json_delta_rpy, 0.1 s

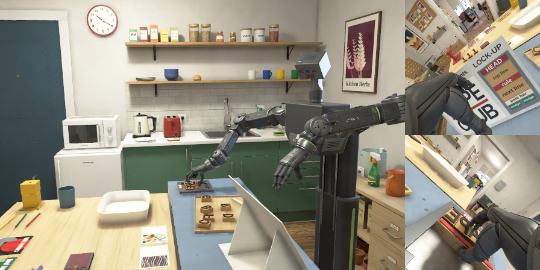R 527 -408 36, 30 -7 -95, 92 -23 31, 50, tips 13 8 104, 20 70 106, 5 71 105, -8 34 55, -18 32 49. L 511 415 271, 0 0 -100, -100 0 0, 81, tips 13 10 103, 18 -89 104, 3 -90 105, -11 -90 102, -24 -88 86. Base. Camera 1171 1290 610, -38 -91 -16, -92 38 -1

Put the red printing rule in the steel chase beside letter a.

{"right": {"position": {"x": 7.4, "y": -1.8, "z": -0.1}, "grip": 0.61}}
